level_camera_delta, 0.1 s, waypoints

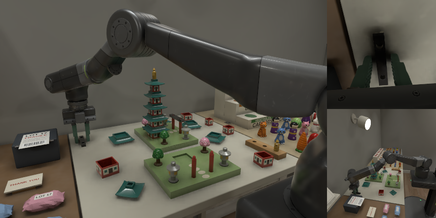R -316 319 750, 0 100 0, 90 0 43, 30. Base. Camera 333, 0 26 96, 100 2 0

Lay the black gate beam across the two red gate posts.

R501501500501500499493
